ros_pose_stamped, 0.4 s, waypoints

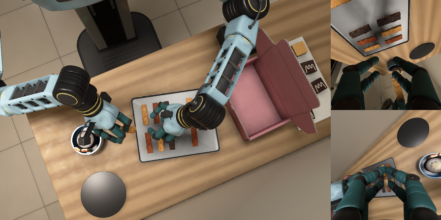R 483 -77 207, 51 18 -84, -44 -78 -44, 0, tips 19 -6 130, 19 7 130, -19 11 131, -19 -11 131. L 492 31 137, -13 -52 -84, 84 -51 18, 28, tips 19 22 131, 19 -22 131, -19 -22 131, -19 22 131. Base. Camera 572 14 1060, -12 6 -99, 36 93 1
right_pose: {position: {x: 0.4834, y: -0.0766, z: 0.2066}, orientation: {x: -0.916, y: 0.285, z: -0.229, w: 0.168}}
right_gripper: {position: 0.0000}
right_thumb: {thumb_x: 0.0186, thumb_y: -0.0063, thumb_z: 0.1304}
right_index: {index_x: 0.0186, index_y: 0.0067, index_z: 0.1303}
right_middle: {middle_x: -0.0186, middle_y: 0.0112, middle_z: 0.1314}
right_ring: {ring_x: -0.0186, ring_y: -0.0112, ring_z: 0.1313}
left_pose: {position: {x: 0.4921, y: 0.0306, z: 0.1369}, orientation: {x: 0.847, y: 0.452, z: -0.188, w: 0.206}}
left_gripper: {position: 0.0282}
left_thumb: {thumb_x: 0.0186, thumb_y: 0.0221, thumb_z: 0.1310}
left_index: {index_x: 0.0186, index_y: -0.0223, index_z: 0.1309}
left_middle: {middle_x: -0.0186, middle_y: -0.0220, middle_z: 0.1308}
left_ring: {ring_x: -0.0186, ring_y: 0.0219, ring_z: 0.1305}
base: {forward: 0.0000, left: 0.0000, turn_left: 0.000}

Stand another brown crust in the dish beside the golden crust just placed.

right_pose: {position: {x: 0.4879, y: -0.1331, z: 0.1951}, orientation: {x: -0.886, y: 0.423, z: -0.186, w: 0.030}}
right_thumb: {thumb_x: 0.0186, thumb_y: -0.0044, thumb_z: 0.1297}
right_index: {index_x: 0.0186, index_y: 0.0033, index_z: 0.1287}
right_middle: {middle_x: -0.0186, middle_y: 0.0051, middle_z: 0.1293}
right_ring: {ring_x: -0.0186, ring_y: -0.0051, ring_z: 0.1292}
left_pose: {position: {x: 0.4770, y: 0.0341, z: 0.1144}, orientation: {x: 0.967, y: 0.192, z: 0.006, w: 0.168}}
left_gripper: {position: 0.0210}
left_thumb: {thumb_x: 0.0186, thumb_y: 0.0171, thumb_z: 0.1297}
left_index: {index_x: 0.0186, index_y: -0.0158, index_z: 0.1296}
left_middle: {middle_x: -0.0186, middle_y: -0.0157, middle_z: 0.1295}
left_ring: {ring_x: -0.0186, ring_y: 0.0158, ring_z: 0.1293}
base: {forward: -0.0001, left: 0.0001, turn_left: 0.000}
